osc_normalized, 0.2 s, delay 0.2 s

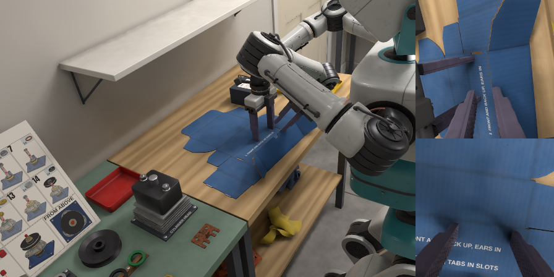R 502 -94 15, 1 0 -100, -10 -99 0, 81. L 418 -80 79, 59 -6 -81, -80 9 -59, 26. Base. Camera -83 849 761, 56 -61 -56, -79 -59 -15

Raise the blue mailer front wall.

[0.033, -0.065, 0.107, 0.064, -0.005, -0.004, -0.14, -0.078, 0.025, 0.019, 0.015, 0.167, 0.000, 0.55, 0.000, 0.000, 0.000]
